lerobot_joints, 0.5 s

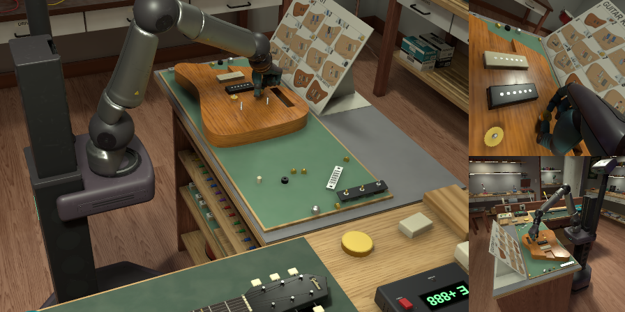R joints 28 22 38 102 19 32 -54, 540 112 919, 0 0 -100, 71 71 0, 7, tips 18 31 106, 18 62 107, 7 43 66, -10 41 59, -21 41 53. Torso joints 558. Base. Camera -184 -1321 1831, 33 74 -58, 92 -39 2
{"j1.pos": 27.7, "j2.pos": 21.8, "j3.pos": 37.6, "j4.pos": 102.5, "j5.pos": 18.9, "j6.pos": 32.3, "j7.pos": -54.2, "grip.pos": 7, "thumb_x.pos": 17.7, "thumb_y.pos": 30.8, "thumb_z.pos": 106.2, "index_x.pos": 17.9, "index_y.pos": 62.1, "index_z.pos": 107.4, "middle_x.pos": 6.5, "middle_y.pos": 43.5, "middle_z.pos": 66.4, "ring_x.pos": -9.5, "ring_y.pos": 41.1, "ring_z.pos": 59.4, "little_x.pos": -21.2, "little_y.pos": 40.6, "little_z.pos": 53.5, "t1.pos": 557.6, "forward.pos": 0.0, "left.pos": 0.0, "turn_left.pos": 0.0}

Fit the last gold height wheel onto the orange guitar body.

{"j1.pos": 20.3, "j2.pos": 18.9, "j3.pos": 30.5, "j4.pos": 105.9, "j5.pos": 15.8, "j6.pos": 25.4, "j7.pos": -40.4, "grip.pos": 5, "thumb_x.pos": 17.9, "thumb_y.pos": 31.8, "thumb_z.pos": 104.9, "index_x.pos": 18.0, "index_y.pos": 59.6, "index_z.pos": 106.2, "middle_x.pos": 6.5, "middle_y.pos": 43.5, "middle_z.pos": 66.3, "ring_x.pos": -9.6, "ring_y.pos": 41.3, "ring_z.pos": 59.3, "little_x.pos": -21.0, "little_y.pos": 40.6, "little_z.pos": 53.4, "t1.pos": 557.5, "forward.pos": -0.1, "left.pos": 0.0, "turn_left.pos": 0.0}
